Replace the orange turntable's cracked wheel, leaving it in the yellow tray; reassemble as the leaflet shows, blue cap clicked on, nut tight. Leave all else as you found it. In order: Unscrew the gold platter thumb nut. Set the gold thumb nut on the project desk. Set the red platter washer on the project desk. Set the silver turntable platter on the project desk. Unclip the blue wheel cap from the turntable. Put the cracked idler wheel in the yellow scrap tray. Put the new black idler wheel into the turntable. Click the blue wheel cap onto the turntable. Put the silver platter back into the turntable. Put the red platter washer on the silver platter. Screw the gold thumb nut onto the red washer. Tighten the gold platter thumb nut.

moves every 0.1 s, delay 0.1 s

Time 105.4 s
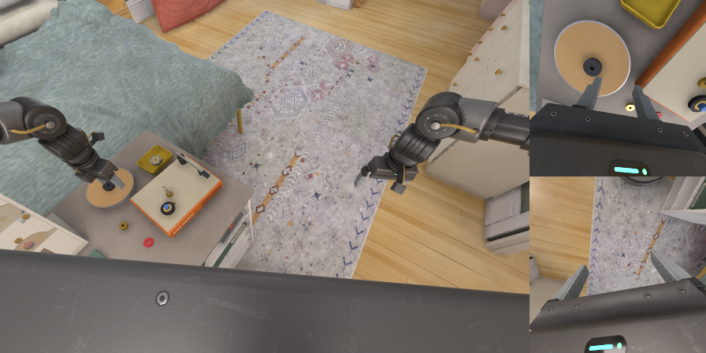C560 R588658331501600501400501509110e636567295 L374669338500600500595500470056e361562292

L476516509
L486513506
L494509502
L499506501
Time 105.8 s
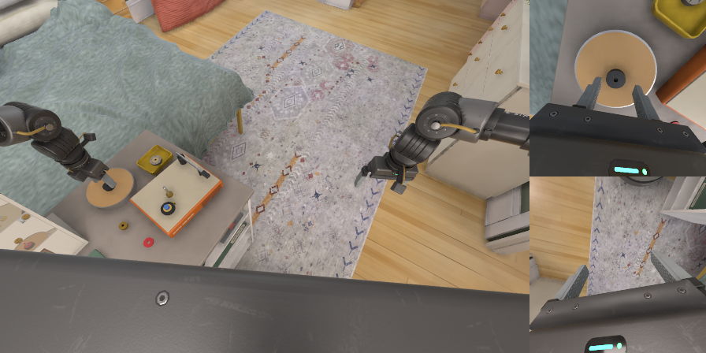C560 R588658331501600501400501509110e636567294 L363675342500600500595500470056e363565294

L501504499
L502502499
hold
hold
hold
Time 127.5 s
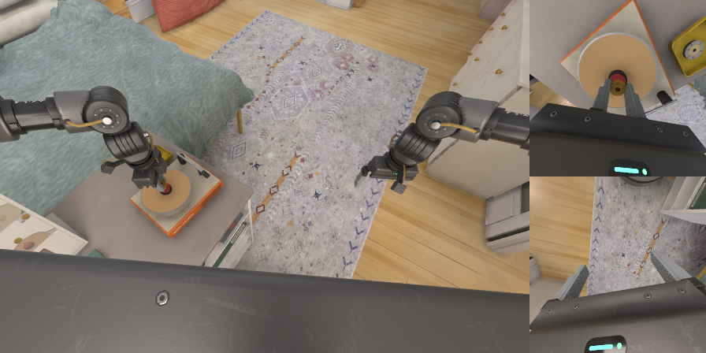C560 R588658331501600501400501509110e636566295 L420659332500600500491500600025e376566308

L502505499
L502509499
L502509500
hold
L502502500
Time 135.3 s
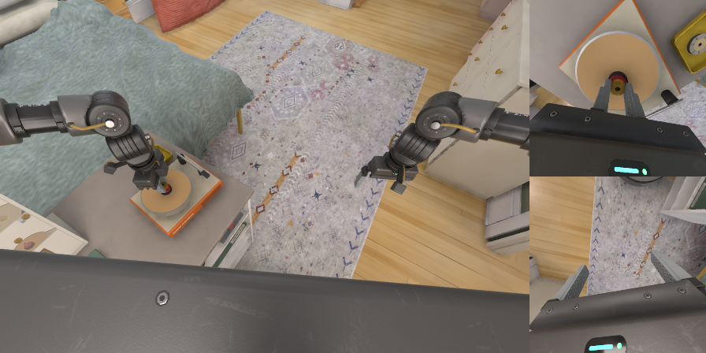C560 R588658331501600501400501509110e636567295 L420662332500600500507500600024e376567308

L501500500500554500500
L501500500500554500500
L501500500500554500500e488494490
L501500500500553500500
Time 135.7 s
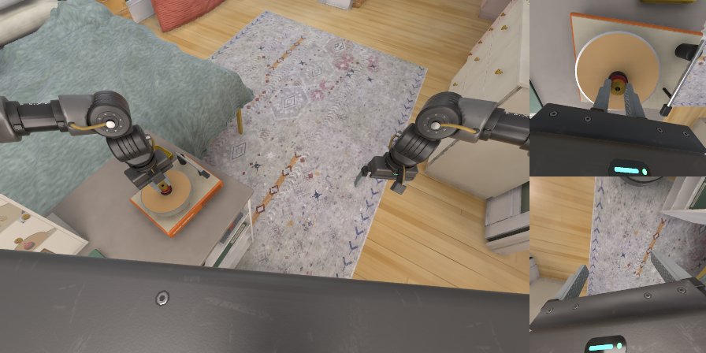C560 R588658331501600501400501509110e636567295 L420662332500600500576500565024e376566309

L501500500500553500500
L501500500500554500500
L501500500500554500500e488494490
L501500500500553500500
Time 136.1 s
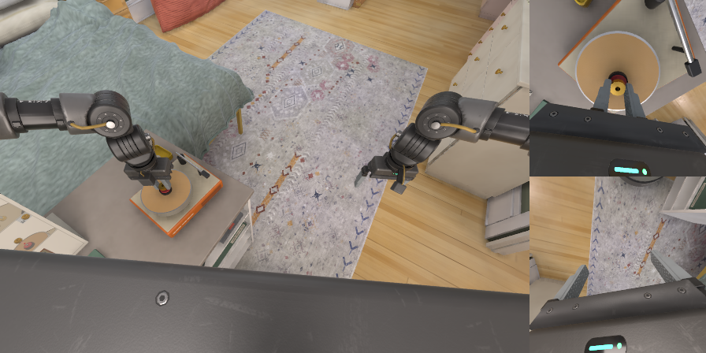C560 R588658331501600501400501509110e636567295 L420662332500600500600500492024e377564310

L501500500500554500500
L501500500500554500500
L501500500500554500500e488494490
L501500500500553500500
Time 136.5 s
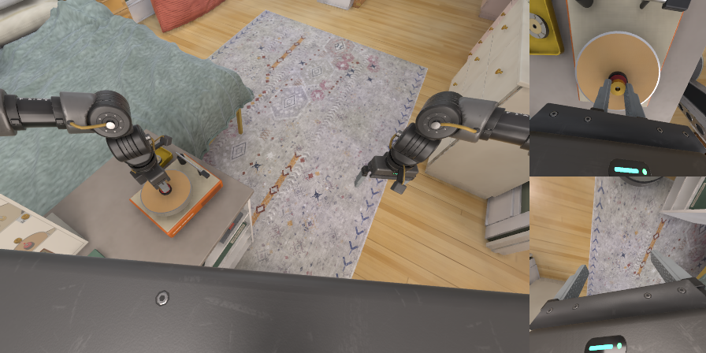C560 R588658331501600501400501509110e636566295 L420662332500600500565500424024e377562311

L501500500500554500500
L501500500500553500500
L501500500500554500500e488494490
L501500500500554500500
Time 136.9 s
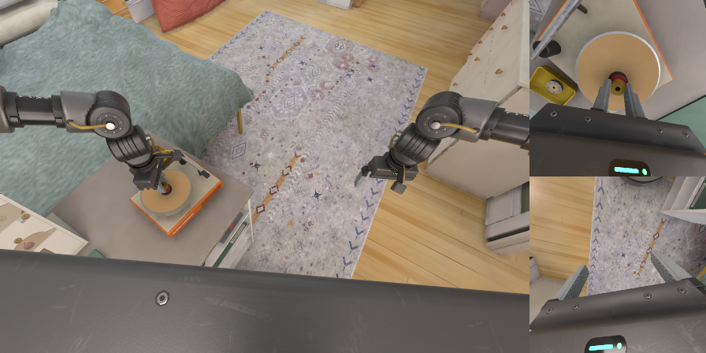C560 R588658331501600501400501509110e636566295 L420662332500600500493500400024e378560312

L501500500500554500500
L501500500500550500510
L501500500500532500500
hold
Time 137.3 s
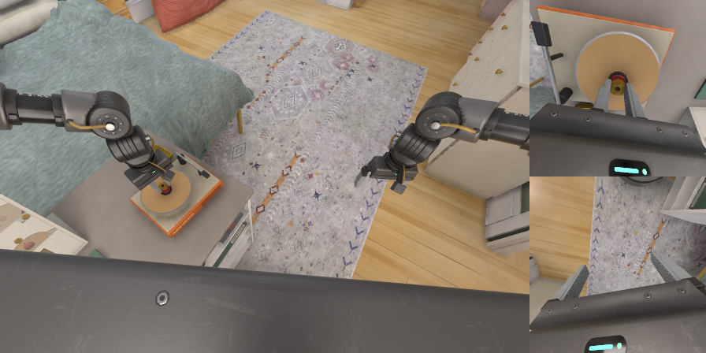C560 R588658331501600501400501509110e636567295 L420663332500600500428500431026e379558313

hold
L502500499499496500500
L502500499499478500500
L503501500500459500500e487503488
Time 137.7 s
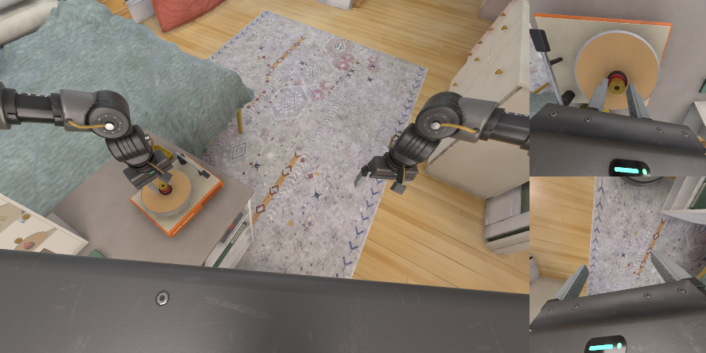C560 R588658331501600501400501509110e636567295 L420662332500600500429500430034e379557313

L502501500500449501500
L502500500500447501500
L502500499500446500500
L502501500500446500500
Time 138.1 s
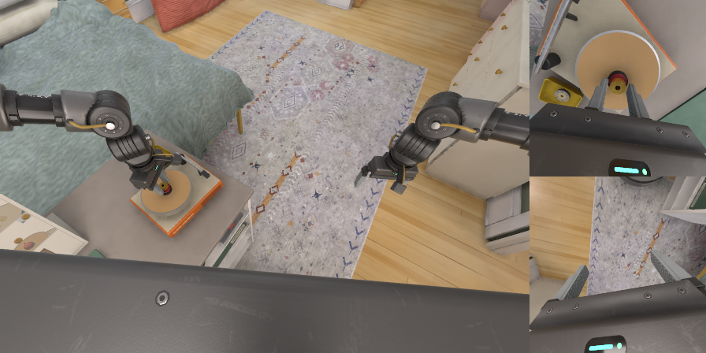C560 R588658331501600501400501509110e636567295 L420662332500600500494500400034e379559312

L502501499500447500500
L502500500500447500500e487504487
L502501499500447500500
L503501500500446500500
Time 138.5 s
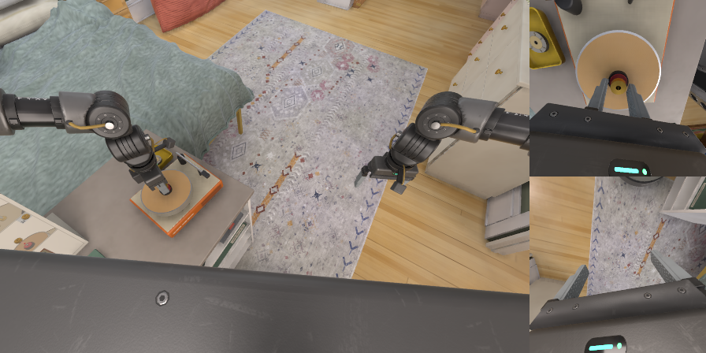C560 R588658331501600501400501509110e636567295 L420662332500600500567500426034e378561311

L502501499499447500500
L502500500499447500500
L502500500500446500500e486503486
L503500500500447501500
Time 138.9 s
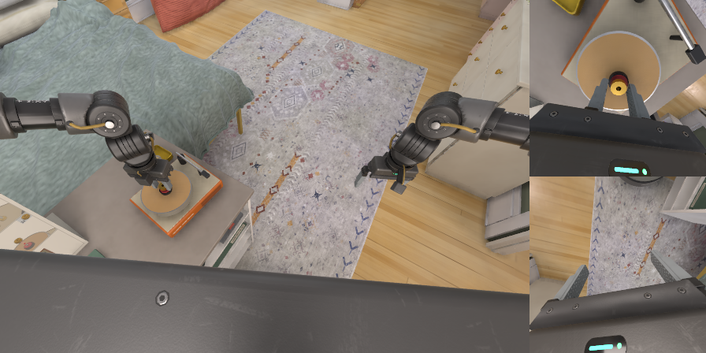C560 R588658331501600501400501509110e636567295 L420662332500600500600500494034e377563310

L503501499500446501500
L502501499500446500500
L502500499500446500500
L502500499500447500500e487501487
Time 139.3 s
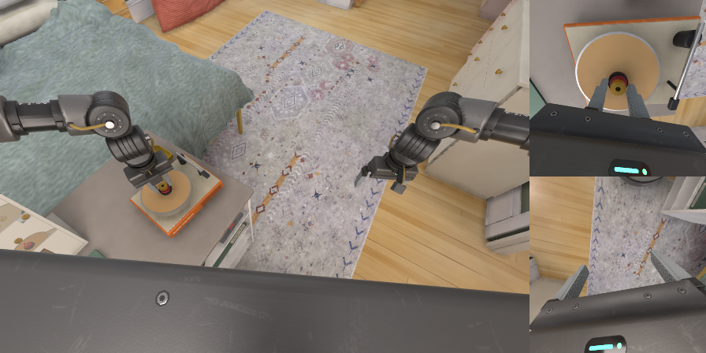C560 R588658331501600501400501509110e636567295 L420662332500600500574500567034e376565309

L502501500499447500500
L502501500499446500500
L503501499500447500500
L502500499500446500500
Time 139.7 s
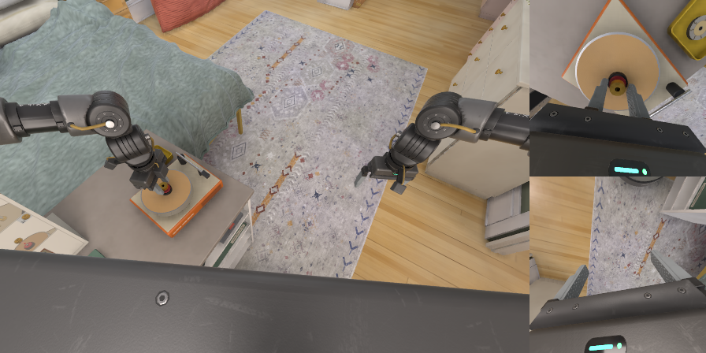C560 R588658331501600501400501509110e636567295 L420662332500600500506500600034e376567308

L502500500500446500500
L502501500499447500500e489502488
L503501499499447500500
L503500500500447500500
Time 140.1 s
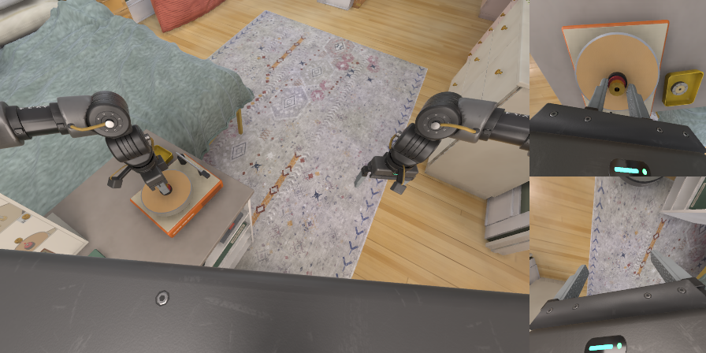C560 R588658331501600501400501509110e636567295 L420663332500600500433500574034e376569307

L502500499500446501500
L502501499499450500500
L503501499499469500500e488500488
L502501500500488500500
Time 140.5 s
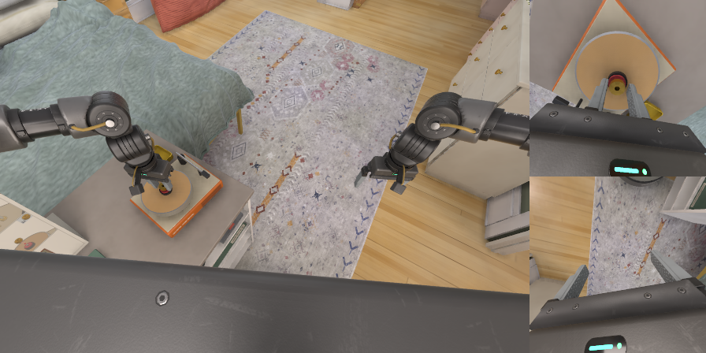C560 R588658331501600501400501509110e636567295 L420663332500600500401500511034e376571307

hold
L502500499500500500466
hold
hold
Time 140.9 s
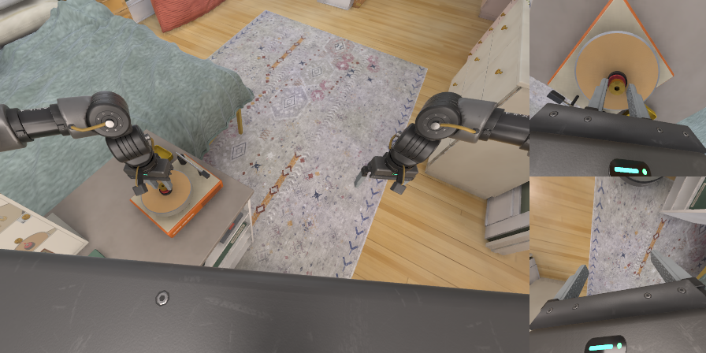C560 R588658331501600501400501509110e636567295 L420662332500600500400500507029e375571307

hold
hold
hold
L501501500500522500500
L501501500499543500500
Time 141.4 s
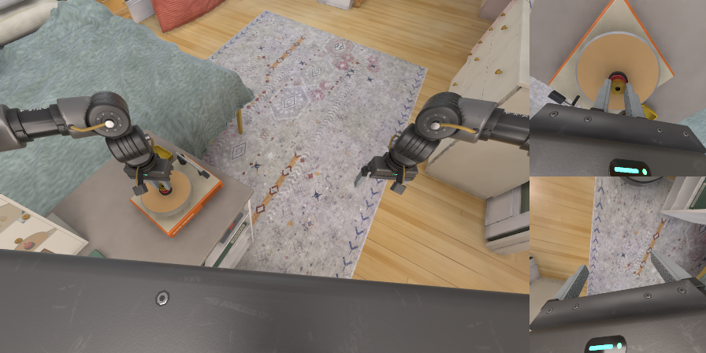C560 R588658331501600501400501509110e636567295 L420662332500600500400500510024e375571307

L501501500500553501500
L501501500500554500500e489493491
L501501500500554500500
L501501500500553501500
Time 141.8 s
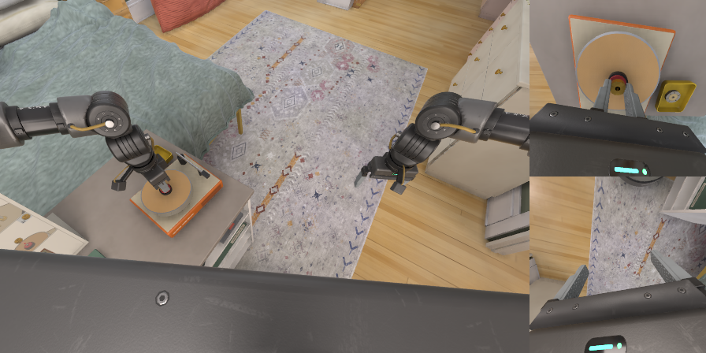C560 R588658331501600501400501509110e636567295 L420662332501600500435500576024e375569307

L501501500500554501500
L501500500500554500500
L501500500500554500500e490495491
L501500500500554500500
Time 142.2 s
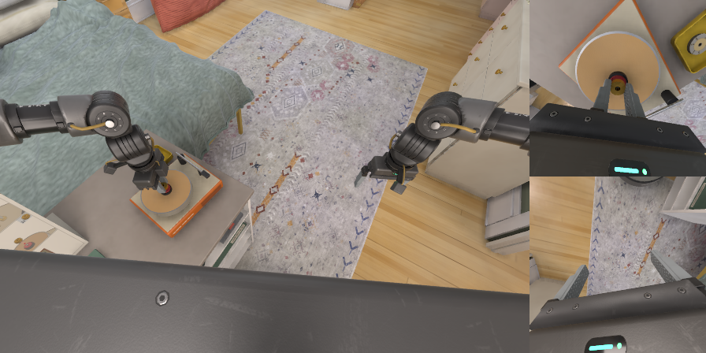C560 R588658331501600501400501509110e636567295 L420662332500600500508500600024e376568308

L501500500500553500500
L501500500500553500500
L501500500500554500500e490495491
L501500500500554500500
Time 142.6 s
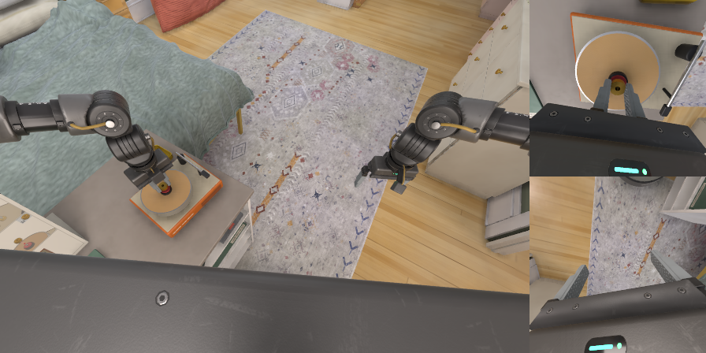C560 R588658331501600501400501509110e636566295 L420662332500600499576500565024e376566309

L501500500500554500500
L501500499500553500500e488494490
L501500499500553500500
L501500499500553500500
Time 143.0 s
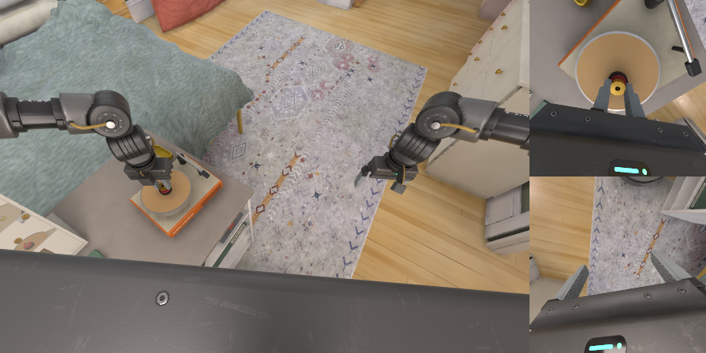C560 R588658331501600501400501509110e636566295 L420662332500600500600500492024e377563310

L501500500500554500500
L501500500500553500500e488493490
L501500500500553500500
L501500500500553500500
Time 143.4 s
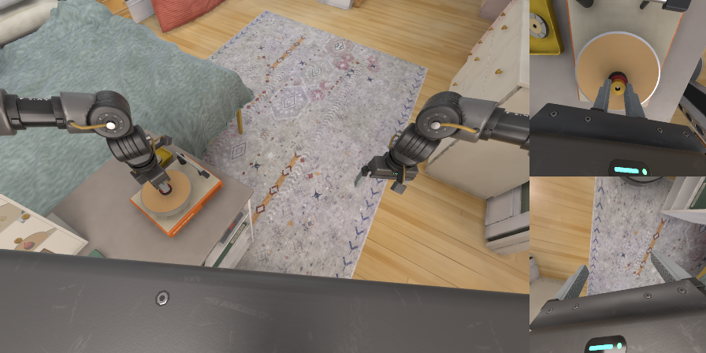C560 R588658331501600501400501509110e636567295 L420663332500600500565500424024e378562311

L501500500500553500500
L501500500500553500500
L501500500500554500500
L501500500500554500500e489494491
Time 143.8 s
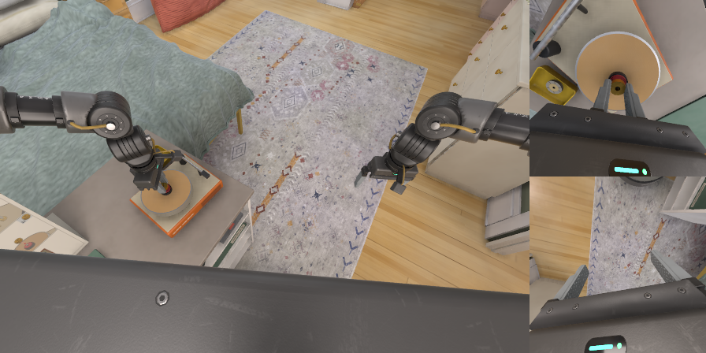C560 R588658331501600501400501509110e636567295 L420663332500600500493500400024e378560312

L501500500500554500500
L501500500500549500510
L501500500500532500500
hold
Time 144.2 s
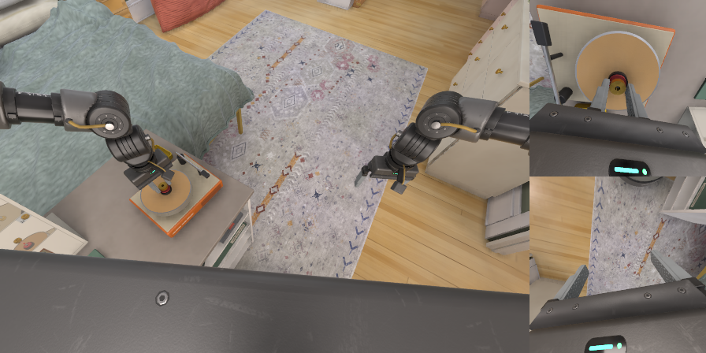C560 R588658331501600501400501509110e636566295 L420662332500600500428500431034e379557313

hold
L502500499499496500500
L502500500499478500500
L502501500500459501500
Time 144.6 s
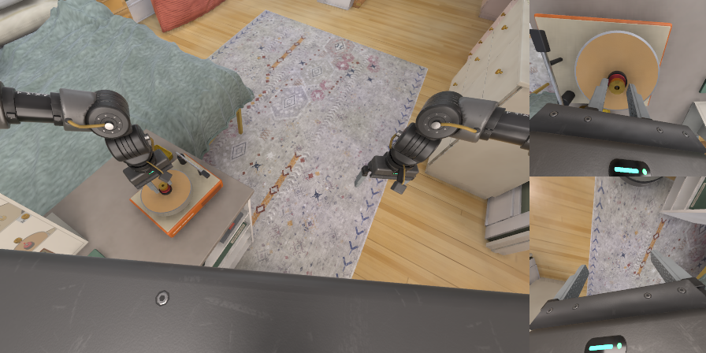C560 R588658331501600501400501509110e636566295 L420662332500600500429500430034e379557313

L502501500500449501500e486505487
L502501499500447500500
L503500500500446500500
L502501499500446500500
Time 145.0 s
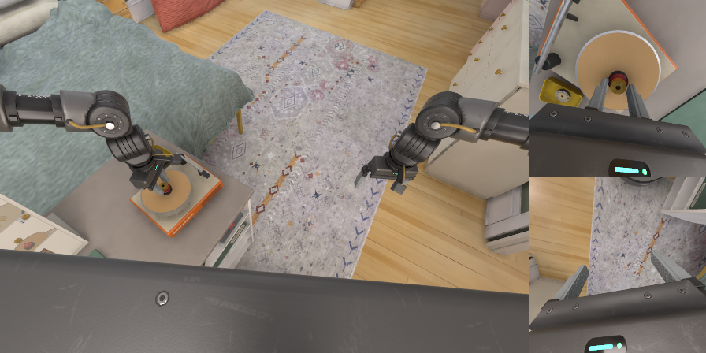C560 R588658331501600501400501509110e636567295 L420662332500600500494500400034e378559312

L502500500500446500500e487504487
L502500499500446500500
L503500500500446500500
L502501499500446500500
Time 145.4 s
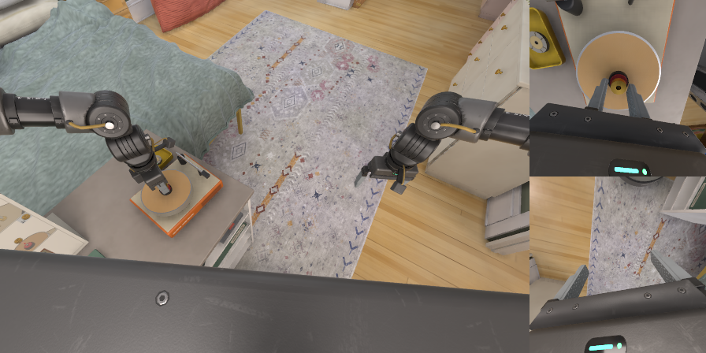C560 R588658331501600501400501509110e636567295 L420662332500600500567500426034e378561311

L502501500500447500500
L502501499499447500500
L502500500499446500500e488502488
L503500500500446500500
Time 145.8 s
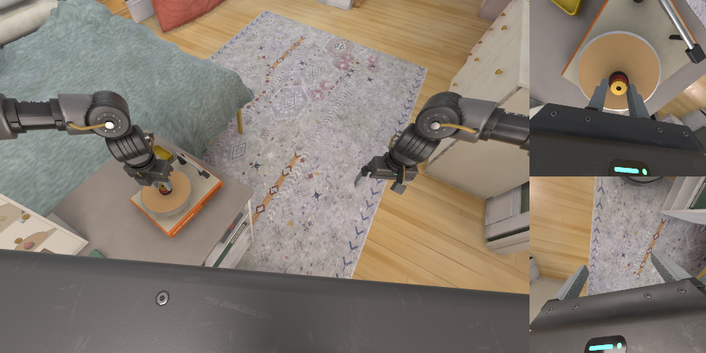C560 R588658331501600501400501509110e636567295 L420662332500600500600500494034e377564310

L503501499500447501500
L502501499499447501500
L502500500500446500500
L502500500500447500500
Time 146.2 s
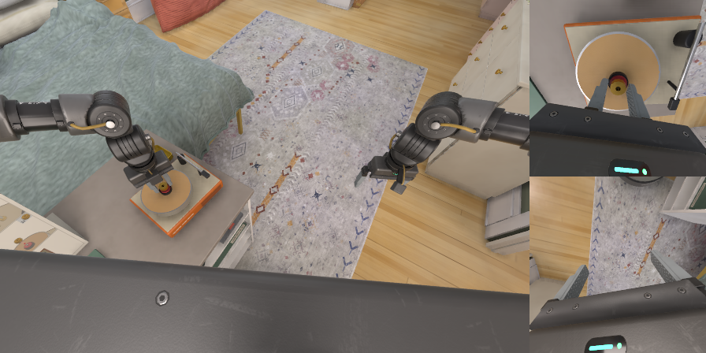C560 R588658331501600501400501509110e636567295 L420662332500600500574500567034e377565309

L502501499500447500500e487501487
L502501499500447500500
L503500499499447500500
L502500500499446500500
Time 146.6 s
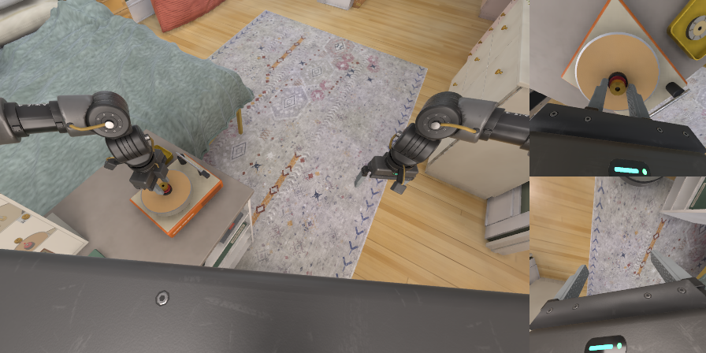C560 R588658331501600501400501509110e636567295 L420662332500600500506500600034e376566308

L502501500500446500500
L502501499500447500500
L503501499499447500500e489502488
L503500500499447500500
